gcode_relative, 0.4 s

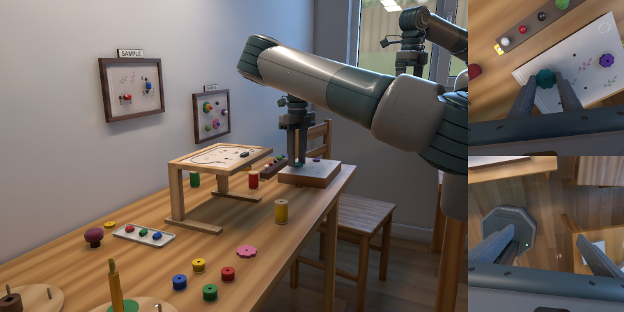R 363 -341 247, 0 0 -100, 0 -100 0, 128. L 606 -76 62, 0 0 -100, -11 -99 0, 40. Base. Camera -62 858 380, 70 -67 -25, -70 -72 -3

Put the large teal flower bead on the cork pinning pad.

T2 G91 G1 X0.5 Y-0.2 Z-5.6 A0.0 B0.0 C0.0 S29.9
